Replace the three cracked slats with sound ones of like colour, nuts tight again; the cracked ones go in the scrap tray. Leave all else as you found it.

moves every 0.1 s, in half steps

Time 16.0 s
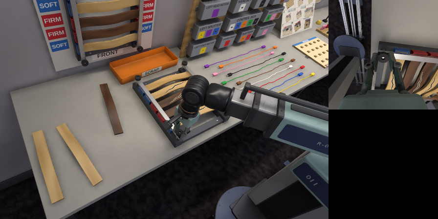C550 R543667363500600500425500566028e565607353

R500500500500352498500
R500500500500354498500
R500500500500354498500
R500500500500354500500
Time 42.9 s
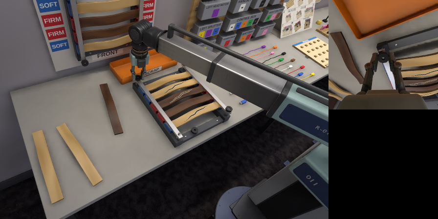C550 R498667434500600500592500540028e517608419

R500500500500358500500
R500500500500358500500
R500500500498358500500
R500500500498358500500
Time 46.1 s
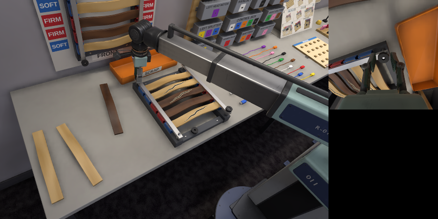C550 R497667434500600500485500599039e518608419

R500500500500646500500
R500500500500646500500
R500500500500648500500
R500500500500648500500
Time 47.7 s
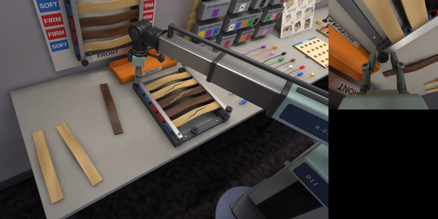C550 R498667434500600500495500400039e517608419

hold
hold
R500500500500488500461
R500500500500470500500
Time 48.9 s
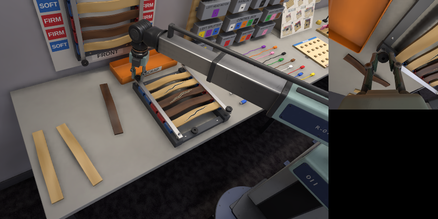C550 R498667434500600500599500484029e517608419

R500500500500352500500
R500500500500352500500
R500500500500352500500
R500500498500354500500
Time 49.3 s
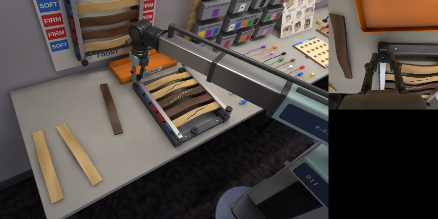C550 R498667434500600500574500567029e518608419

R500500498500354500500
R500500498500354500500
R500500500500354500500
R500500500500352500500
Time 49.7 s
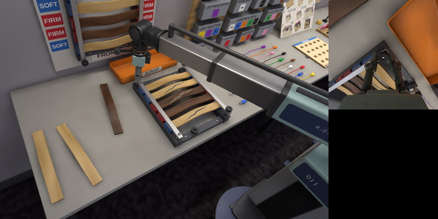C550 R498667434500600500494500600029e518608419

R500500500500352500500
R500500500500352498500
R500500498500354498500
R500500498500354500500
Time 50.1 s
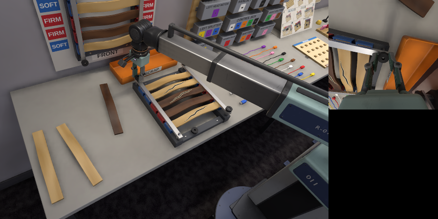C550 R498667434500600500418500557029e518608419

R500500498500354500500
R500500500500354500500
R500500500500352500500
R500500500500360500500
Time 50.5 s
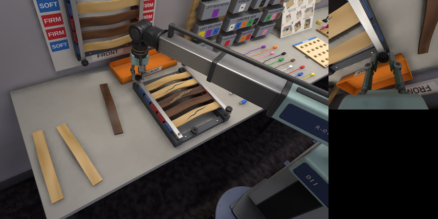C550 R498667434500600500404500471029e518608419

R500500500500402500500
hold
hold
hold
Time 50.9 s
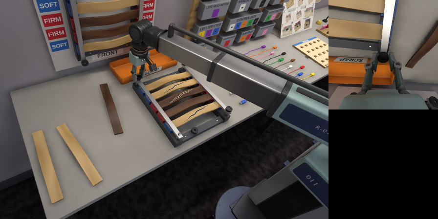C550 R498667434500600500425500434029e518608419

hold
R500500498500512500510
R500500498500530500500
R500500500500570500500
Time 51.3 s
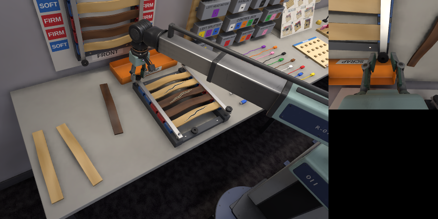C550 R498667434500600500418500443039e518608419

R500500500500608500500
R500500502500634500500
R500500500500644500500
R500500500500646500500
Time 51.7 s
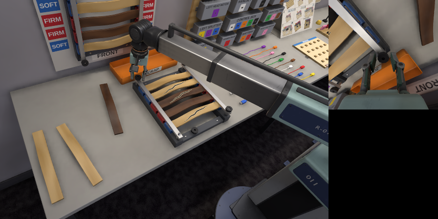C550 R498667434500600500402500519039e518608419

R500500500500646500500
R500500500500646500500
R500500500500646500500
R500500500500648500500
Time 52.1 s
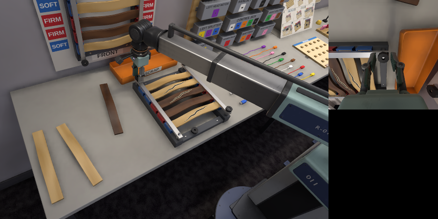C550 R498667434500600500444500583039e518608419

R500500500500648500500
R500500500500646500500
R500500500500646500500
R500500500500646500500
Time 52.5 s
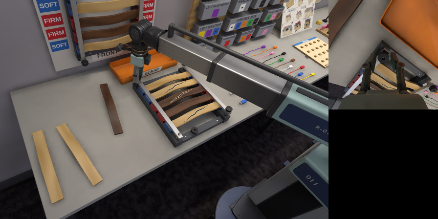C550 R498667434500600500540500591039e518608419

R500500500500646500500
R500500500500646500500
R500500500500648500500
R500500500500648500500
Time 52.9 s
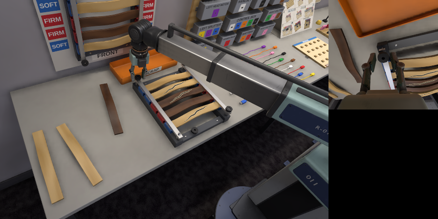C550 R498667434501600500597499525039e517608419

R500500500500646502500
R500500500500646502500
R500500500500646500500
R500500500500648500500
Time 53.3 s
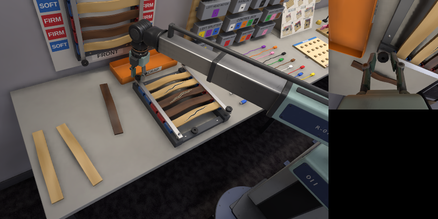C550 R498667434500600500580500440039e518608419

R500500500500646500500
R500500500500646500500
R500500500500638500500
R500500500500598500500
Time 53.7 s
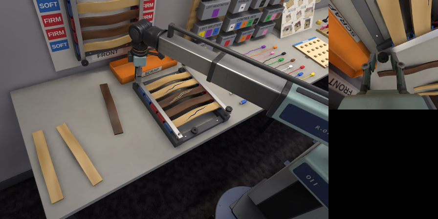C550 R498667434500600500506500400039e517608419

hold
hold
R500500500500502500500
hold
R500500500500498500461
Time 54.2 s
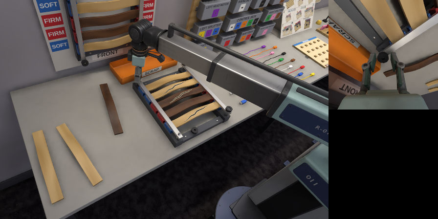C550 R498667434500600500494500400039e517608419

R500500500500488500500
R500500500500470500500
R500500500500430500500
R500500498500392500500
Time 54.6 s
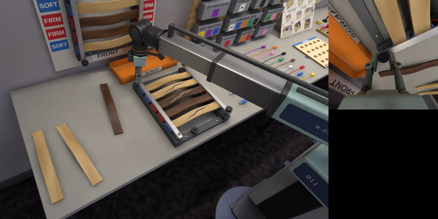C550 R498666434500600500520500402029e517608419

R500500500500366500500
R500500498500356500500
R500500498500354500500
R500500498500352500500
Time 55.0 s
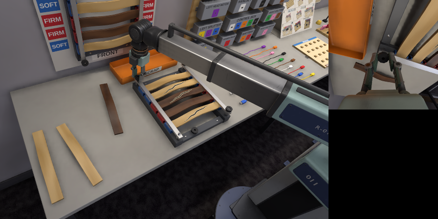C550 R498666434500600500588500452029e518608419

R500500498500352500500
R500500498500352500500
R500500498500354500500
R500500498500354500500
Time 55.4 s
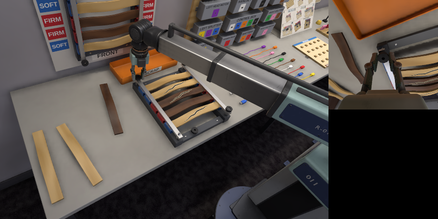C550 R498666434500600500592500539029e518608419

R500500498500354500500
R500500498500354498500
R500500498500354498500
R500500498500352500500
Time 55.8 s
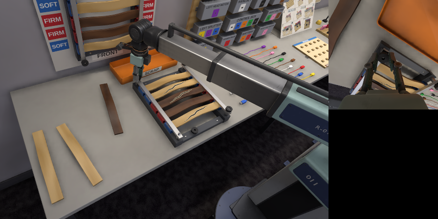C550 R497666434500600500527500596029e518608419

R500500498500352500500
R500500498500352500500
R500500500500354500500
R500500500500354500500
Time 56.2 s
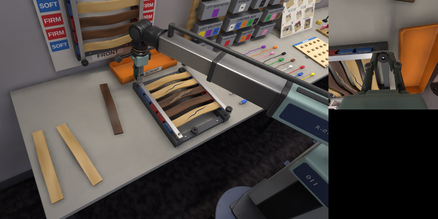C550 R497666434500600500441500581029e517608419

R500500500500354500500
R500500500500352500500
R500500500500352500500
R500500500500354500500
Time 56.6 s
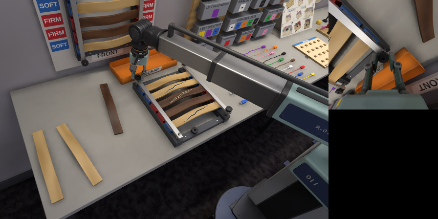C550 R498666434500600500400500504029e517608419

R500500500500354500500
R500500500500362500500
R500500500500402500500
R500500500500450500500
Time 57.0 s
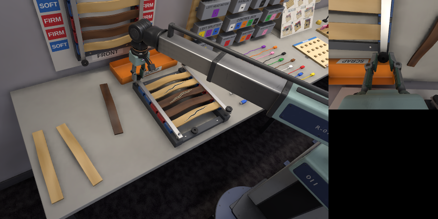C550 R498666434500600500423500436029e517608419

hold
hold
hold
R500500500500512500510
R500500500500530500500
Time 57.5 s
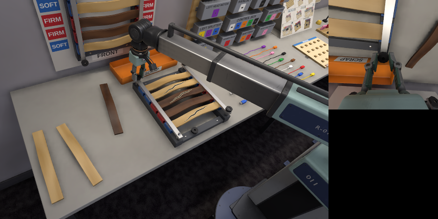C550 R498666434500600500425500434029e517608419

R500500500500570500500
R500500500500608500500
R500500500500636500500
R500500500500644500500
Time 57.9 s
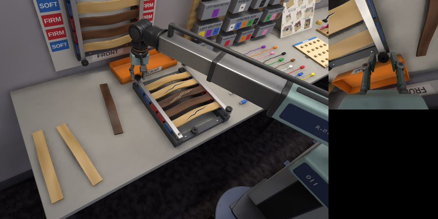C550 R498666434500600500403500475039e517608419

R500500500500646500500
R500500500500646500500
R500500500500646500500
R500500500500648500500
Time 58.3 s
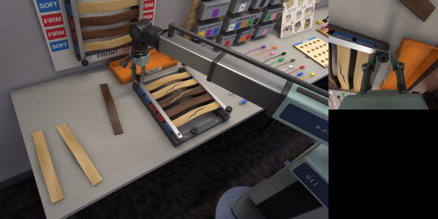C550 R498666434500600500420500560039e518608419

R500500500500648500500
R500500500500646500500
R500500500500646500500
R500500500500646500500
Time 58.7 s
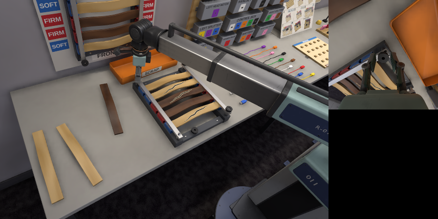C550 R498666434500600500508500600039e518608419

R500500500500646500500
R500500500500646500500
R500500500500646500500
R500500500500648500500
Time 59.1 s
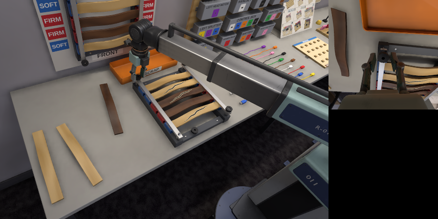C550 R498666434500600500583500556039e518608419

R500500500500648500500
R500500500500648500500
R500500500500646500500
R500500500500646500500
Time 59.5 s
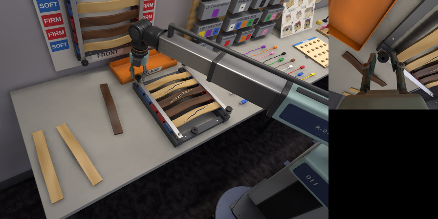C550 R498666434500600500598500480039e517608419

R500500500500646500500
R500500500500646502500
R500500500500646502500
R500500500500638500500
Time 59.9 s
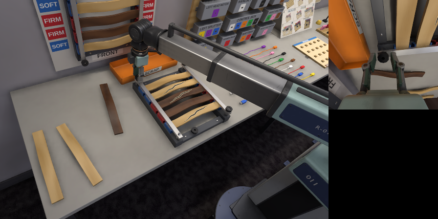C550 R498666434500600500536500407039e518608419

R500500500500598500500
R500500500500550500500
hold
hold
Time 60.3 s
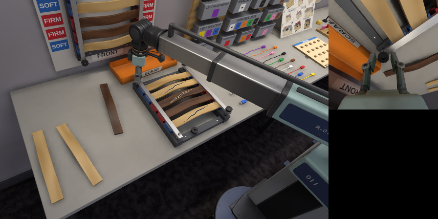C550 R498666434500600500493500400039e518608419

hold
R500500500500488500461
R500500500500470500500
R500500500500430500500
